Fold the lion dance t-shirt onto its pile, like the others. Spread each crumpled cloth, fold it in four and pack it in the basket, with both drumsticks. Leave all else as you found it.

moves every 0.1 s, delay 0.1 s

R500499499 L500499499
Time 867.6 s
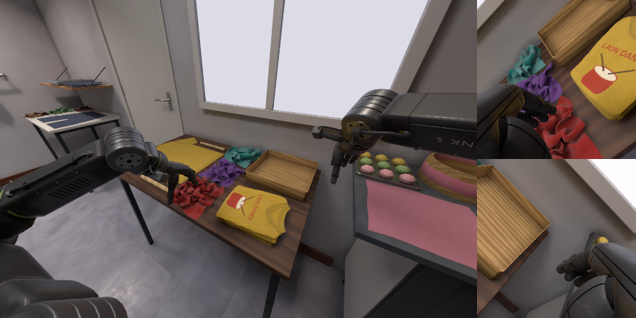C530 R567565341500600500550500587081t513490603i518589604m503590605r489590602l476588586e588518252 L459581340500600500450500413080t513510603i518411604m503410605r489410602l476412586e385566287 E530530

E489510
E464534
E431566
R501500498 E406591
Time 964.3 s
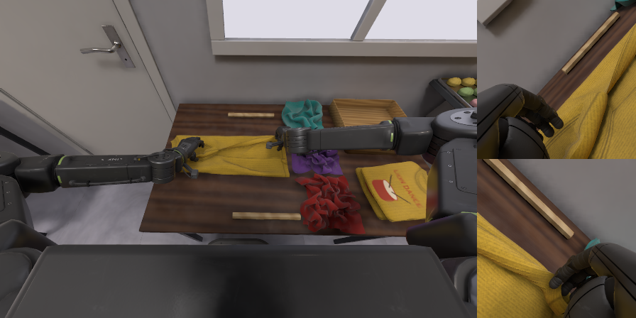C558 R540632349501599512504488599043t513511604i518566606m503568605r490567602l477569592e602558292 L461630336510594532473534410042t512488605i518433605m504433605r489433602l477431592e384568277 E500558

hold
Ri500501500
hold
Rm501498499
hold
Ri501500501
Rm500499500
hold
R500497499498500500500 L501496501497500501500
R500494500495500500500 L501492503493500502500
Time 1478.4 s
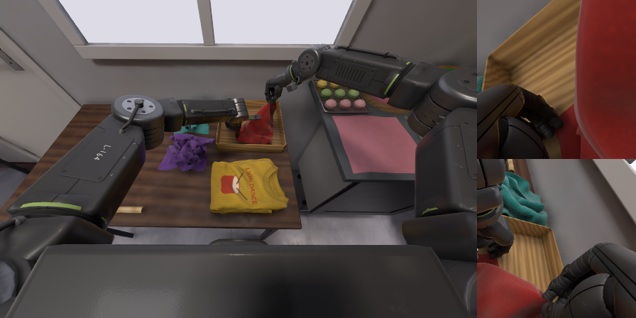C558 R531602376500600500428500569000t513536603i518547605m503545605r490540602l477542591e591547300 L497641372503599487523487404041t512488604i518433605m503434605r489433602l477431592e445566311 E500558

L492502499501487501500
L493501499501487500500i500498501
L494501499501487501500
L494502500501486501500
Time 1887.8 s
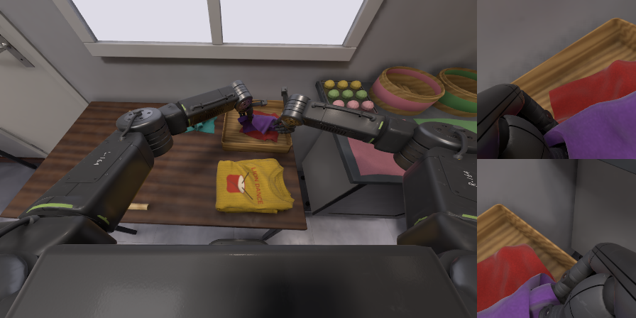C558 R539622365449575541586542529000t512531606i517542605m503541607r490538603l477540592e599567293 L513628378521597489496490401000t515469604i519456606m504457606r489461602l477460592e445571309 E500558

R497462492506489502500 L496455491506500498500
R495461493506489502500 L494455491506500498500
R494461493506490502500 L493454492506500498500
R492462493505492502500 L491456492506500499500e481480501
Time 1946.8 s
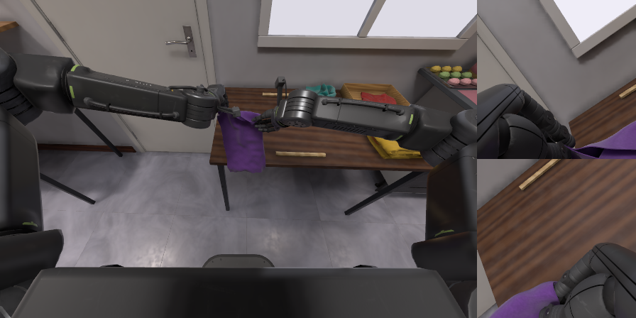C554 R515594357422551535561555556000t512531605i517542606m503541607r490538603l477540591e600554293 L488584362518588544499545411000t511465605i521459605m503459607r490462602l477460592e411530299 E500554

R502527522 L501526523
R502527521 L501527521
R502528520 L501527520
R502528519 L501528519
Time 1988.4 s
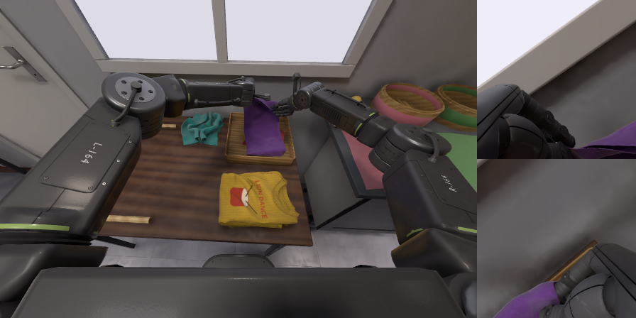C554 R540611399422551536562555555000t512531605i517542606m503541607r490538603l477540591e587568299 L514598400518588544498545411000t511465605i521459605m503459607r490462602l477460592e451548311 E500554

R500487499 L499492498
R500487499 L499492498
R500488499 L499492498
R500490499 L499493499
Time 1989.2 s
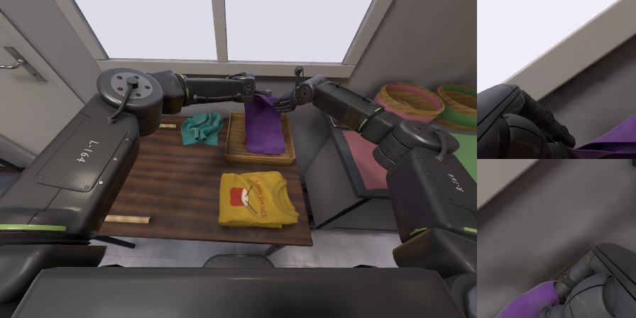C554 R540606399422552536563555555000t512531605i517542606m503541607r490538603l477540592e588566299 L514595400518588544499545411000t511465605i520459605m503459607r490462602l477460592e451546311 E500554

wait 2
R499498499 L499496498
R499497499500499500500 L499493499
R498496499 L499490499
R497495498 L500489499
R497495498 L500489499e504494499
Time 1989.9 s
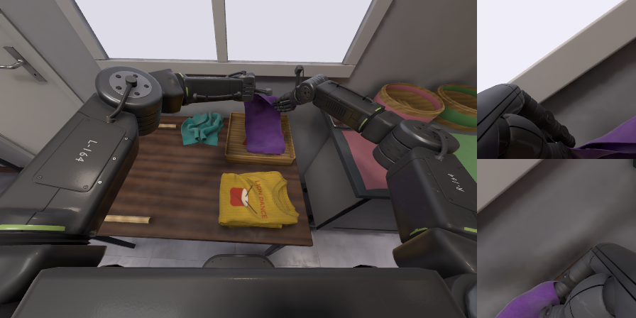C554 R540606399422552536562555556000t512531605i517542606m503541607r490538603l477540592e588565299 L514593400518588544499545411000t511465605i520459605m503459607r490462602l477460592e451546311 E500554

R498495498e498495502 L500489499
hold
R499497499
hold
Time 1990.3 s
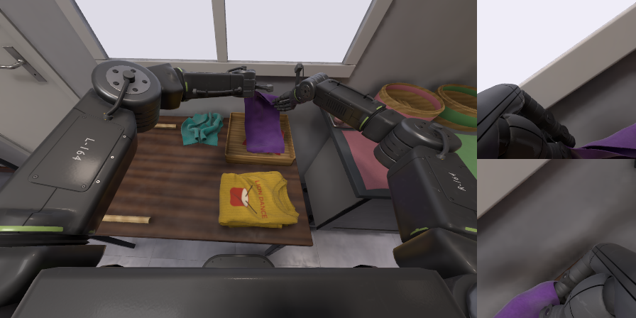C554 R539604399422551536562555556000t512531605i517542606m503541607r490538603l477540591e588564300 L514591400518588544499545411000t511465605i521459605m503459607r490462602l477460592e451543310 E500554

hold
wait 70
R499497498501500499500 L499497500
R498495498 L499495501
R498493498 L498492502
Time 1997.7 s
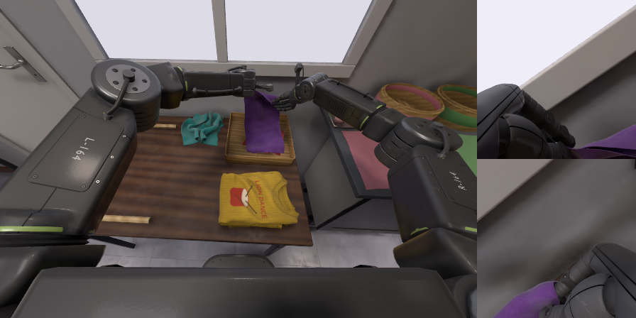C554 R539604399422551536562555556000t512531605i517542606m503541607r490538603l477540591e588564300 L514590400518588544499545411000t511465605i521459605m503459607r490462602l477460592e451543310 E500554

R498492498 L498491502
R498491498 L498490503
R498491498 L498490503
R498491498 L498490503
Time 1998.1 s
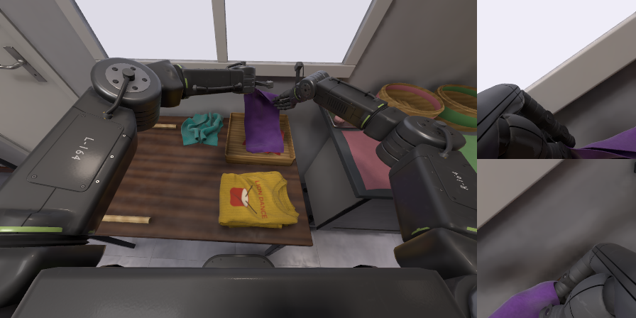C554 R539603399422552536562554556000t512531605i517542606m503541607r490538603l477540592e588563300 L514588401518588544499545411000t511465605i521459605m503459607r490462602l477460592e452542310 E500554

R498493498 L498491502
R498494498
L499496500
hold
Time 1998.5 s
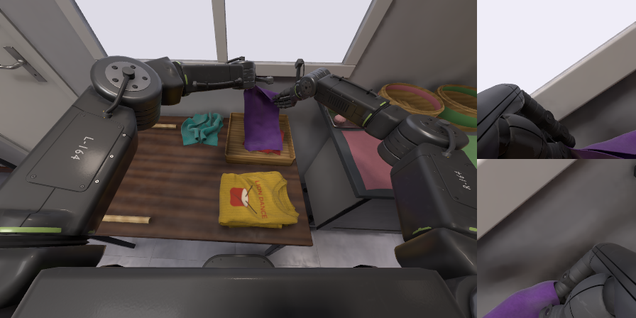C554 R539601399422552536562554556000t512531605i517542606m503541607r490538603l477540591e589562300 L514586403518588544499545411000t511465605i521459605m503459607r490462602l477460592e452542310 E500554

R499499498
hold
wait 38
R499503499 L499504498
R500508499 L499509498500501499500
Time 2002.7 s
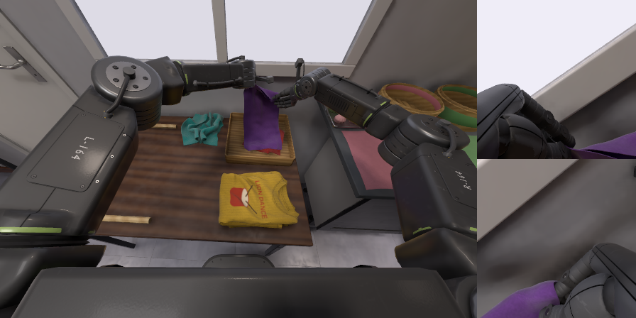C554 R539600399422552536562554556000t512531605i517542606m503541607r490538603l477540591e589562300 L514585403518588544499545411000t511465605i521459605m503459607r490462602l477460592e452542310 E500554

R500513498 L499515498
R500517498500501501500 L499519497
R500519497 L499522496
R500522497499501500500 L499524495
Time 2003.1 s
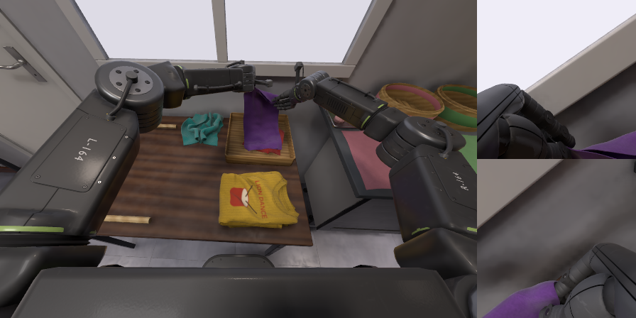C554 R539604399422552536562555556000t512531605i517542606m503541607r490538603l477540591e588564299 L514589403519588544498545411000t511465605i521459605m503459607r490462602l477460592e452544310 E500554

R501524495499501499500 L499527493e504515502
R501526493499501498500 L499529491
R502523488499502497500 L500527487
R502518484498503496500 L500524482
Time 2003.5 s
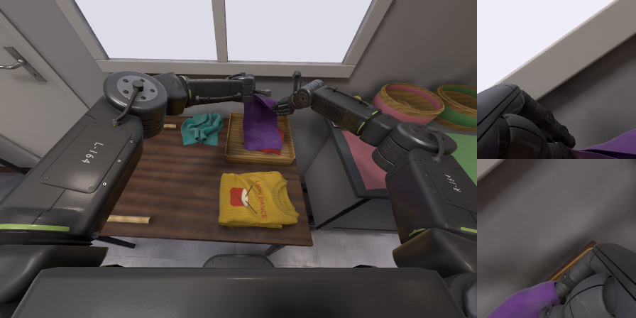C554 R539611398423552536563555555000t512531605i517542606m503541607r490538603l477540591e588567299 L514597402519588544498545411000t511465605i520459605m503459607r490462602l477460592e452548311 E500554

R502511477498504495500 L500518475501500500500
R503506472497504494500e515495492 L500513468e481509501
R502503469497505494500 L500510464502500500500
R502503469496505493500 L500510464502500500500
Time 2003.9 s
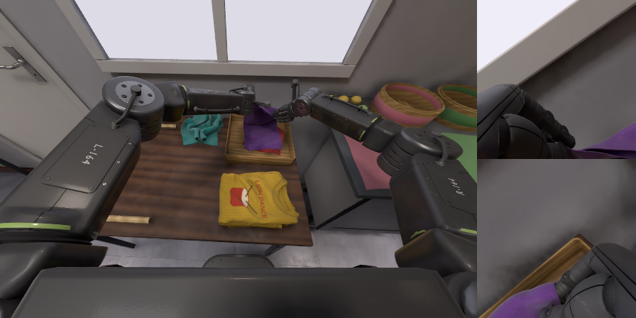C554 R540616392427556538567553551000t512531605i517542606m503541607r490538603l477540591e592568297 L515604395519587545498546411000t511465605i520459605m503459607r490462602l477460592e449550311 E500554

R501504470496505493500 L500513465
R501505472496505494500 L500517467502501499500
R501506474497505494500 L500520469502501499500
R500507476497505494500 L500521470503501499500e492513499
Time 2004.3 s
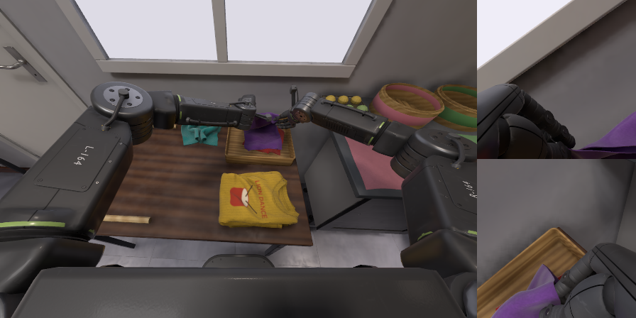C554 R541617384433563540574550546000t512531605i517542605m503541607r490538603l477540591e596567294 L515607385519586547499548412000t511465605i520459605m503459607r490462602l477460592e443553311 E500554

R499508477496505494500 L500522473e496512499
R500509479496506495500 L500522475503501499500
R500509481496506496500 L500522478
R500510483497505496500 L500522480503501499500e497523498
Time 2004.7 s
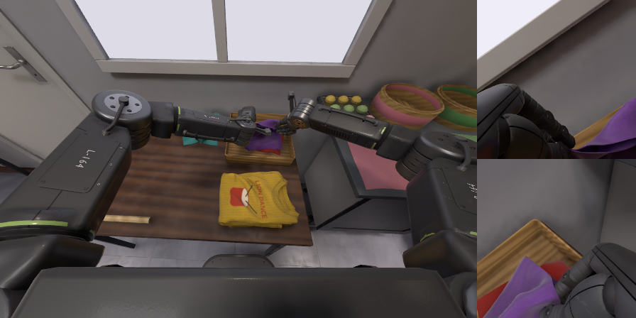C554 R542620377439568541579547540000t512531605i517542605m503541607r490538603l477540591e598567293 L515614377520585549498550414000t511465605i520459605m503459607r490462602l477460592e441557311 E500554

R499509484497505497500e499501501 L500522483e495528496
R499509486497504497500 L500521485503500499500
R499508488497504497500 L499518487
R499508489497504498500 L499516489502500499500
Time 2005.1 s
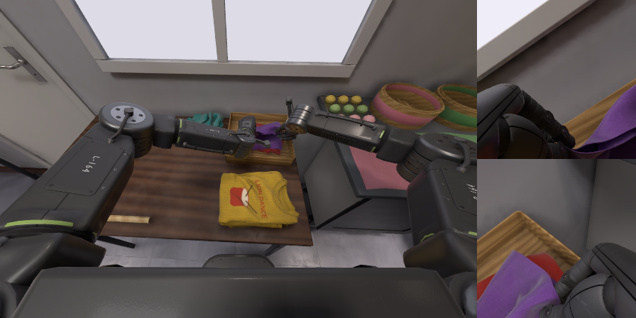C554 R542623372444571542582546534000t512531605i517542605m503541607r490538603l477540591e598567292 L515620372521583551498553415000t511465605i520459605m503459607r490462602l477460592e439564310 E500554

L499511492
hold
hold
hold
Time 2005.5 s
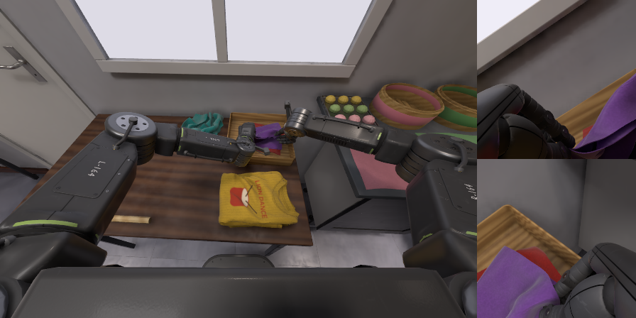C554 R542625370446573542584545530000t512531605i517542605m503541607r490538603l477540591e598568292 L515625369522582552498554416000t511465605i520459605m503459607r490462602l477460592e439568309 E500554

hold
R499500498 L499500498499500499500
R499500497500501499500 L498500496498500499500
R498500496499501499500 L497500495496500499500
R498500496499502498500 L497501493494500500500
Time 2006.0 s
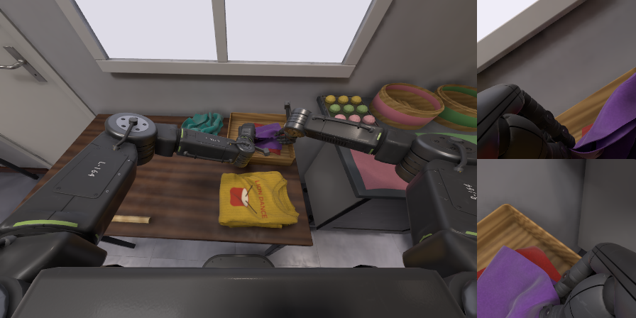C554 R542626370446573542584545529000t512531605i517542605m503541607r490538603l477540591e598568292 L515625369522583552499553415000t511465605i520459605m503459607r490462602l477460592e439568309 E500554

R497500495498502498500 L497501493492500500500
R498501495498503498500 L497502492491501500500
R498501495498503498500 L497502493491501499500
R498502495498503499500 L497503493491501499500e496493501
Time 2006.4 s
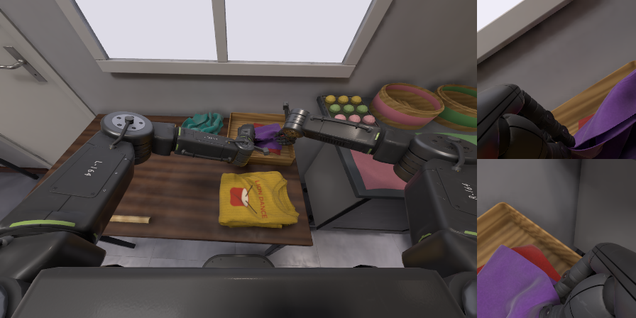C554 R542626369449575542586544527000t512531605i517542605m503541607r490538603l477540591e597568293 L514626367522586546499547412000t511465605i520459605m503459607r490462602l477460592e437567309 E500554

R498502495498503499500 L497504493490500499500
R499502495498503499500 L498505493489500499500
R499502495498504498500 L498506493489500499500
R499502496498504498500 L499506494489501499500
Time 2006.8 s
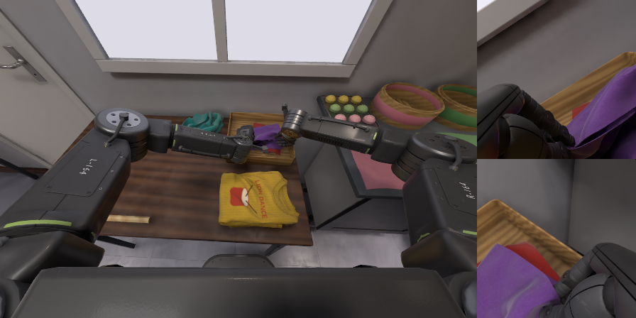C554 R542627367451576542587543523000t512531605i517542605m503541607r490538603l477540592e596568294 L514627365523590537498538408000t511465605i521459605m503459607r490462602l477460592e436565309 E500554

R499502497498504499500 L499507495490501499500
R500502498498504499500 L499508497491500499500
R501502499 L501510499492500499500
R502502499499503499500 L503512501493500499500
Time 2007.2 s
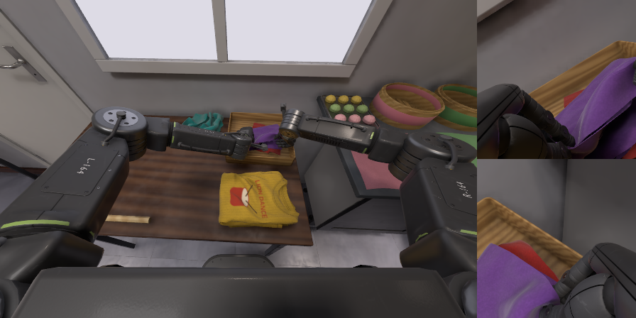C554 R542628367454578542589543519000t512531605i517542605m503541607r490538603l477540591e595568294 L514629363524593526498528404000t511464605i521459605m503459607r490462602l477460592e435564309 E500554

R502502500499503500500 L505513503494500500500
R502501500499503500500 L506512504495500500500e514504501
L504509503
L502505501
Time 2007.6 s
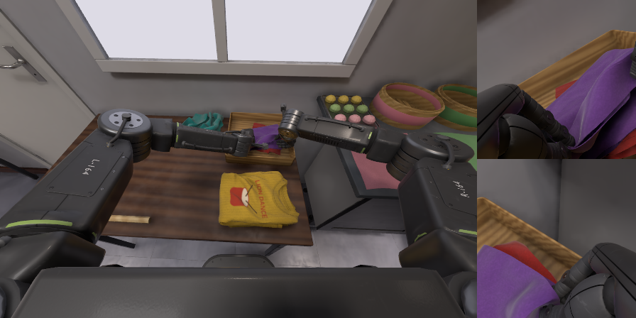C554 R542628367455579543589543515000t512531605i517542605m503541607r490538603l477540592e595569295 L515633364525595520498521402000t511464605i521459605m503459607r490462602l477460592e438566309 E500554

hold
hold
hold
hold
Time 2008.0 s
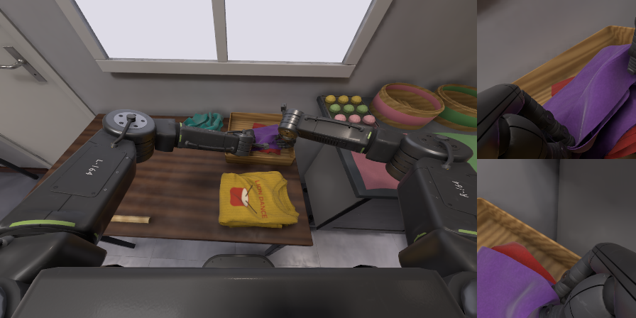C554 R543629367456579543589543514000t512531605i517542605m503541607r490538603l477540591e594569295 L516635364525595518498519402000t511464605i521459605m503459607r490462602l477460592e439566310 E500554

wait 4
R499499499m501494496
R498499499t501513495i500494497m500499497r499504500l499504501
Rt501501498i501505500m500510500r499509500l498509501
R498499499t500492499i501511500m500513499r499515500l500516500
R498498499t500490500i500513500r500512500
R497498499t500491500i500510500m500508499
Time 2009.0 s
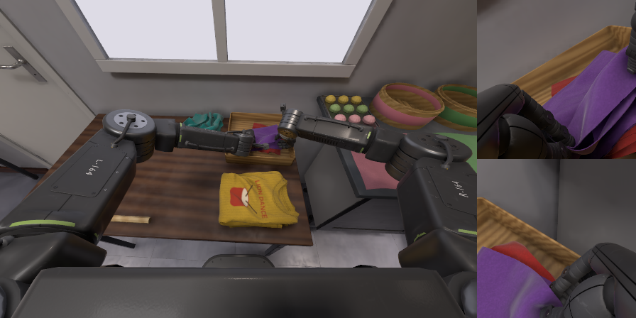C554 R542629367456579543589543514004t513531604i518547605m503548606r489547602l476548592e594569295 L516635364525595518498519402000t511464605i521459605m503459607r490462602l477460592e439566310 E500554

Rt500496500i500504500m500504500r501505500l501504500
R497498498t500499500m500502500l500502500
Rr500502500
R498498498
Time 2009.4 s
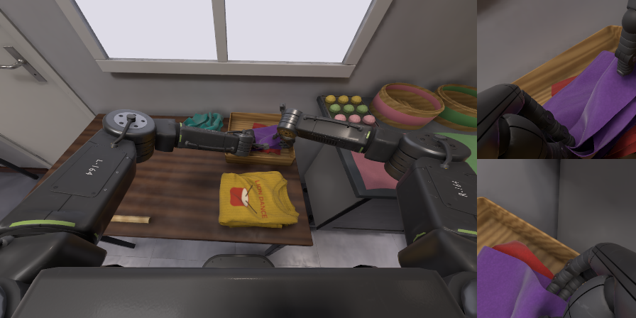C554 R542628367456579543589543514021t513523604i518556605m504556605r490556602l477557592e594569295 L516635364525595518498519402000t511464605i521459605m503459607r490462602l477460592e439566310 E500554

hold
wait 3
R503497496
R506494493
R510490490
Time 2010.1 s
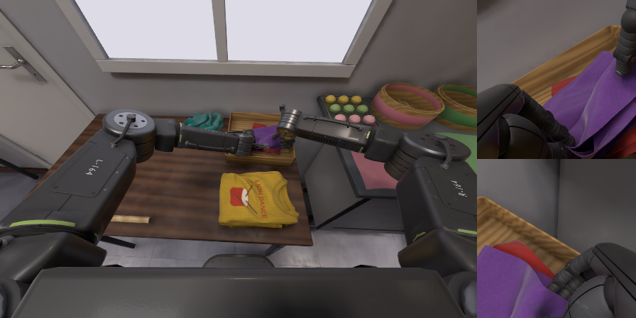C554 R541628367456579543589543514021t512523605i518556605m504556605r489556602l477558592e594569295 L516635364525595518498519402000t511464605i521459605m503459607r490462602l477460592e439566310 E500554

R512487488
R513484487e515489491
R513480486e515482492
R514477486e515477492
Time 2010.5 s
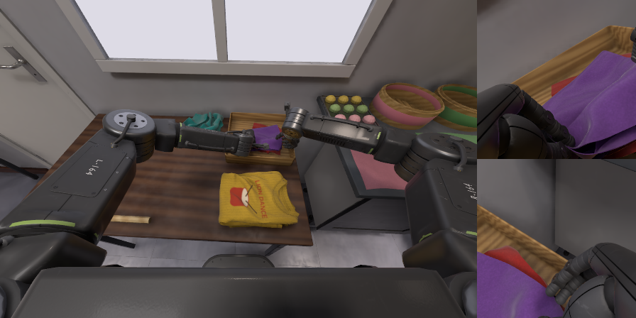C554 R545625363456579543589543514021t512523605i518556605m504556605r489556602l477558592e598567292 L516635364525595518498519402000t511464605i521459605m503459607r490462602l477460592e439566310 E500554

R513474485e516473491
R512472486e512472493
R511471486499500499500e511471493
R509471487499500498500e509470495
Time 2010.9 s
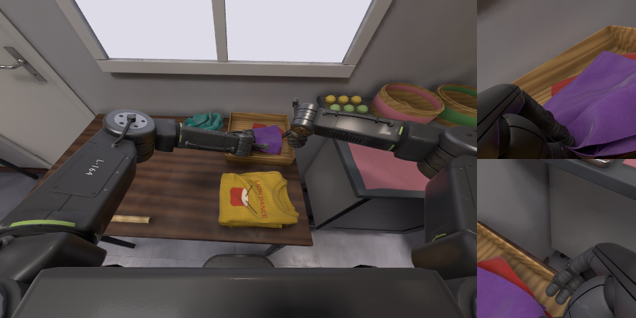C554 R549618359456579543589543514021t512523605i518556605m504556605r489556602l477558592e603560290 L516635364525595518498519402000t511464605i521459605m503459607r490462602l477460592e439566310 E500554

R508472488499499497500e506470495 Le501501500
R507473490499499496500e505470495
R506474491499499496500e501471497
R505476493499499496500e501475497
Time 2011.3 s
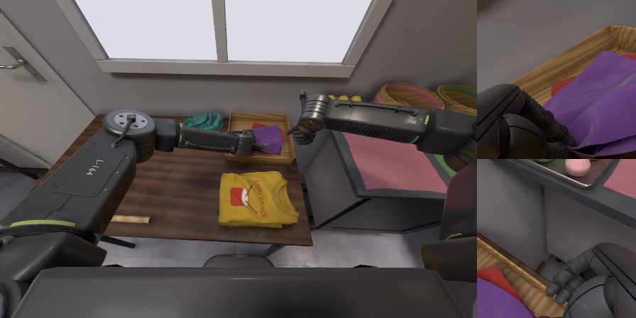C554 R552611356457580543590541514021t512523605i518556605m504556605r489556602l477558592e606551287 L516635364525595518498519402000t511464605i521459605m503459607r490462602l477460592e439566310 E500554

R503480494500499496500e498479499
R502486496
R500492497
hold
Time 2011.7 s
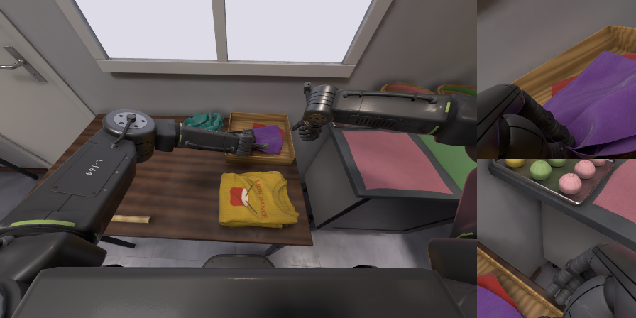C554 R554603354460582542592537515021t512523605i518556605m504556605r489556602l477558592e606543286 L516635364525595518498519402000t511464605i521459605m503459607r490462602l477460592e439566310 E500554

hold
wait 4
L500500500
L502500501
L504501502
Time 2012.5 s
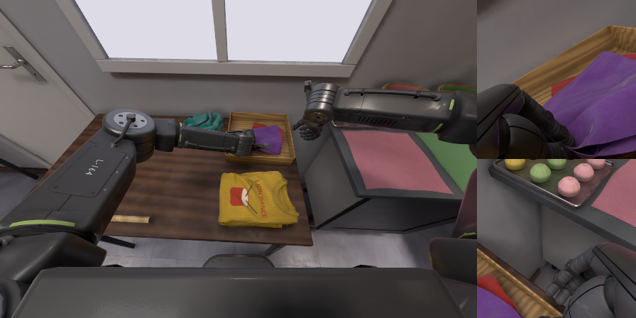C554 R554602354460582542592537515021t512523605i518556605m504556605r489556602l477558592e606543286 L516635364525595519498520402000t511464605i521459605m503459607r490462602l477460592e439566310 E500554

L505501502
L505501502
L504500502
L503500501
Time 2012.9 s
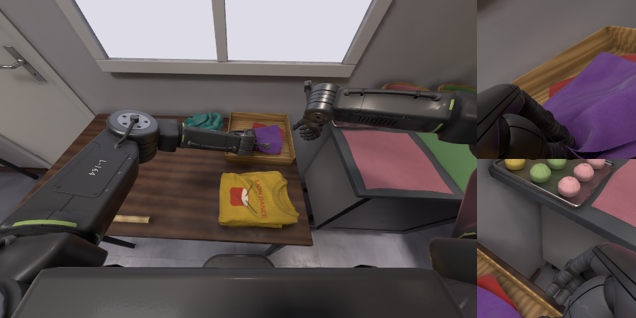C554 R554602354460582542592537515021t512523605i518556605m504556605r489556602l477558592e606543286 L517636365525595518498519402000t511464605i520459605m503459607r490462602l477460592e441567310 E500554

hold
hold
hold
L499499498
Lt503484493i496509496m501505496r499496500l499497500
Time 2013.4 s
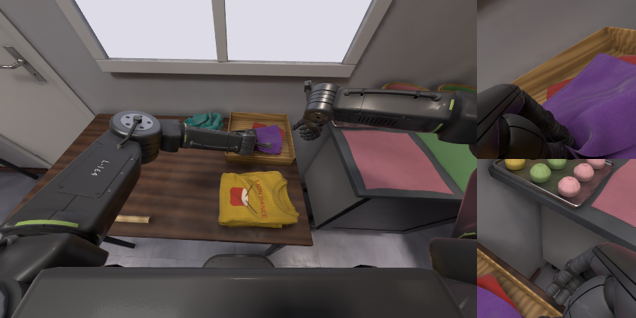C554 R554602354460582542592537515021t512523605i518556605m504556605r489556602l477558592e606543286 L518636366525595518498519402000t511464605i520459605m503459607r490462602l477460592e442567310 E500554

L499498497t502500498i498497500m500492500r498485502l498491501
L499498497t502514500i499484501m500484499r499480500l499482501
L499498497t502518500i500482500m501485499r500480501l500482500
L499498497t502518500i499483499m501489498r501489499
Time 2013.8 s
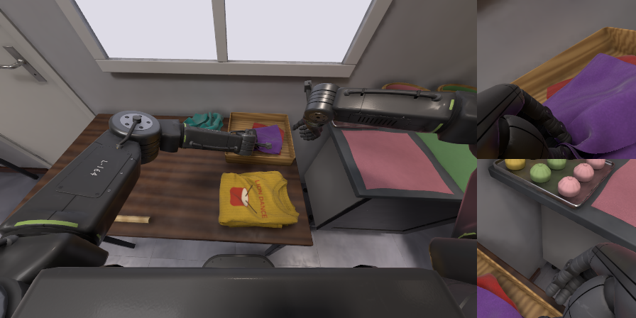C554 R554602354460582542592537515021t512523605i518556605m504556605r489556602l477558592e606543286 L518636365525595518498519402008t512470604i519451606m502448606r488447603l475447593e442567310 E500554

L499499497t500509500i499492499m501493499l501495499
L499499496t500503500l501497499
L499499496
L499498496t500499500
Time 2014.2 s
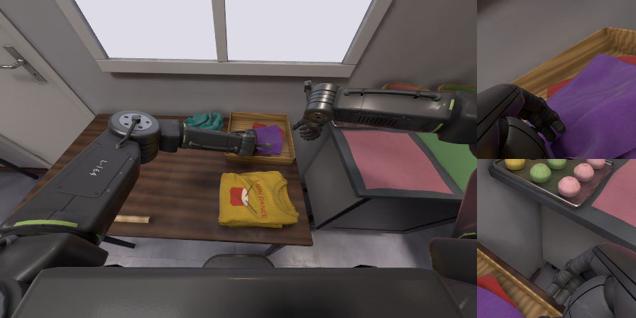C554 R554602354460582542592537515021t512523605i518556605m504556605r489556602l477558592e606543286 L518635364525595519498520402031t513483604i518439605m504439605r489439602l477438592e441567310 E500554

L499498496
Lm500501500
hold
hold
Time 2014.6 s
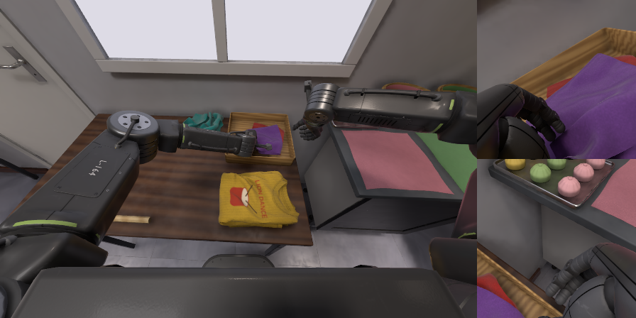C554 R554602354460582542592537515021t512523605i518556605m504556605r489556602l477558592e606543286 L518635364525595519498520402030t513482604i518439605m504439605r489439602l477437591e441567310 E500554

Lm500499500r500502500l500502500
Lt500495499i500502500m500501500r500505500l500505500
Lt500490499i500504500m500502500
hold
Lt500496500m500502500r500502500l500502500
